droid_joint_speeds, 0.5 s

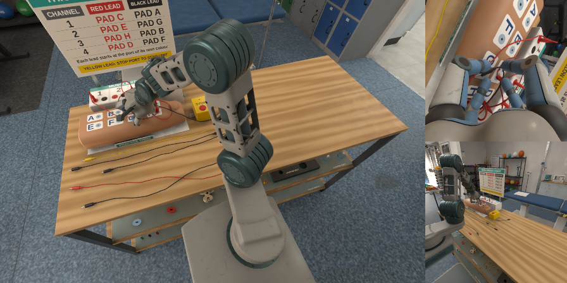R joints 6 -41 12 123 -2 5 43, 617 267 948, 51 39 -77, 86 -22 45, 35, tips 0 -27 158, 27 0 157, 0 27 158, -27 0 158. Torso joints 566. Base. Head -18 56. Camera 8 141 1527, 53 -17 -83, -31 -95 0

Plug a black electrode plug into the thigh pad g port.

[0.00, 0.00, 0.05, 0.01, 0.00, -0.07, -0.01, 0.85, 0.000, 0.012, -0.001, -0.010, 0.000, 0.000, 0.000, -0.011, 0.000, 0.010, 0.000, 0.000, 0.000, 0.000, 0.000, 0.000, 0.00, 0.00]
